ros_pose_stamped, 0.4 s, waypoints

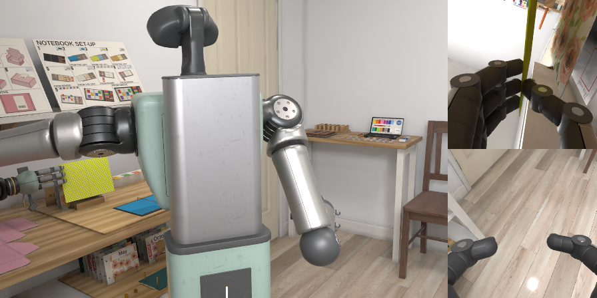R 387 -500 729, 78 -35 -53, -41 -91 0, 48, tips 0 -34 129, 23 103 129, 0 32 131, -23 100 131. L 566 376 947, 45 -89 3, 87 43 -25, 0, tips 0 7 145, 23 -7 146, 0 -7 146, -23 -6 147. Base. Camera -1006 245 1300, 94 -28 -19, -29 -96 -3
right_pose: {position: {x: 0.3866, y: -0.4997, z: 0.7286}, orientation: {x: 0.853, y: -0.185, z: 0.476, w: 0.102}}
right_gripper: {position: 0.0478}
right_thumb: {thumb_x: 0.0000, thumb_y: -0.0339, thumb_z: 0.1290}
right_index: {index_x: 0.0230, index_y: 0.1028, index_z: 0.1289}
right_middle: {middle_x: 0.0000, middle_y: 0.0316, middle_z: 0.1308}
right_ring: {ring_x: -0.0230, ring_y: 0.1004, ring_z: 0.1312}
left_pose: {position: {x: 0.5658, y: 0.3759, z: 0.9473}, orientation: {x: 0.284, y: 0.635, z: -0.450, w: 0.560}}
left_gripper: {position: 0.0000}
left_thumb: {thumb_x: 0.0000, thumb_y: 0.0071, thumb_z: 0.1445}
left_index: {index_x: 0.0230, index_y: -0.0065, index_z: 0.1458}
left_middle: {middle_x: 0.0000, middle_y: -0.0067, middle_z: 0.1460}
left_ring: {ring_x: -0.0230, ring_y: -0.0065, ring_z: 0.1468}
base: {forward: 0.0000, left: 0.0000, turn_left: 0.000}

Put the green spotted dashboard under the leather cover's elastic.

right_pose: {position: {x: 0.3865, y: -0.5000, z: 0.7283}, orientation: {x: 0.853, y: -0.183, z: 0.478, w: 0.100}}
right_gripper: {position: 0.0487}
right_thumb: {thumb_x: 0.0000, thumb_y: -0.0340, thumb_z: 0.1295}
right_index: {index_x: 0.0230, index_y: 0.1027, index_z: 0.1290}
right_middle: {middle_x: 0.0000, middle_y: 0.0325, middle_z: 0.1302}
right_ring: {ring_x: -0.0230, ring_y: 0.1026, ring_z: 0.1291}
left_pose: {position: {x: 0.5415, y: 0.3591, z: 0.9590}, orientation: {x: 0.197, y: 0.642, z: -0.546, w: 0.500}}
left_thumb: {thumb_x: 0.0000, thumb_y: -0.0083, thumb_z: 0.1366}
left_index: {index_x: 0.0230, index_y: 0.0003, index_z: 0.1428}
left_middle: {middle_x: 0.0000, middle_y: -0.0004, middle_z: 0.1429}
left_ring: {ring_x: -0.0230, ring_y: 0.0032, ring_z: 0.1427}
base: {forward: 0.0002, left: -0.0008, turn_left: 0.001}
